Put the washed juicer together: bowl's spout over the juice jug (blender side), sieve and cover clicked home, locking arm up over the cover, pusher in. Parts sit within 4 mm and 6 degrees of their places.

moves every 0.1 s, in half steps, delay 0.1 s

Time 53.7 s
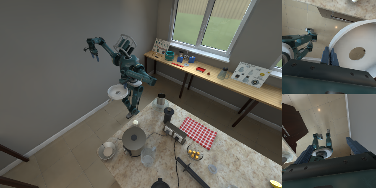C544 R353673579501600499430501571110e355643651 L450715495497600494431493428005e522686487

B560497540
B554497536
B548497532
B541498527
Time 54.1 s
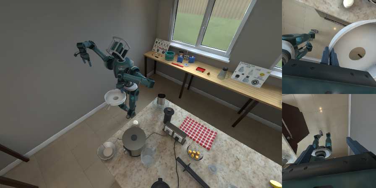C544 R339673552501600500423501563110e334643624 L444715479498600494439493421005e517686479

B534498523
B526498518
B517498512
B509499506
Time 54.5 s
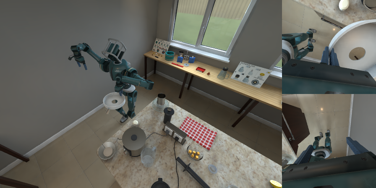C544 R333673538501600500419501559110e324643609 L443715470498600494443494418005e515686475

B504499503
B504498507
B507495514
B512493523
